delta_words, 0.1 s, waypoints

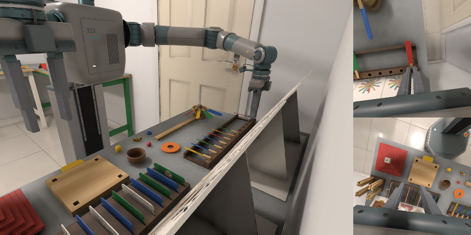R -237 143 325, 0 100 0, 49 0 87, 50. L 351 313 785, 0 100 0, 62 0 79, 7. Base. Camera 356, 1 39 92, 100 -2 0

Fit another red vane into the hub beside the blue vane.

R near 1 tipaway 0 L left 3 up 34 away 1 tipaway 0 close 7 B500500500
